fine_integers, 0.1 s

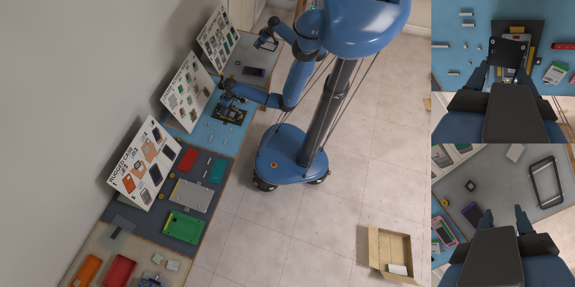R 399 -331 144, 34 -13 -93, -33 -95 1, 50. L 436 214 79, 8 3 -100, -18 -98 -5, 67. Base. Camera 32 1256 1518, 22 -47 -85, -93 -37 -4
39941,-33117,14430,29795,-4959,5579,4958,43607,21373,7874,-30868,2900,-1269,6705,0,0,0

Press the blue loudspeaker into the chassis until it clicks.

39918,-33110,14451,29798,-4959,5581,4958,43952,19982,6016,-31321,935,-578,5822,0,-14,-1
